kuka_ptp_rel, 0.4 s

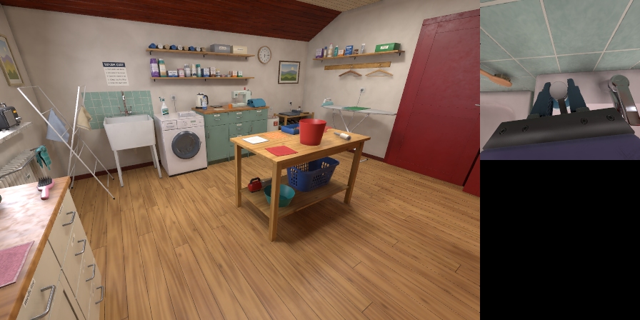R joints 52 22 -11 18 95 -6 114, 579 -554 190, 33 -66 -67, -89 -46 1, 30. Torso joints 183. Base. Camera -1576 -604 553, -91 18 -38, 19 98 -1

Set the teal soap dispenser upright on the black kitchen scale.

PTP_REL {A1 -1.23, A2 -3.50, A3 -8.43, A4 2.86, A5 10.49, A6 0.82, A7 7.58}
GRIP(14.8)
SET_torso({t1 -1.1})
SET_base({forward 0.0, left 0.2, turn_left 0.05})
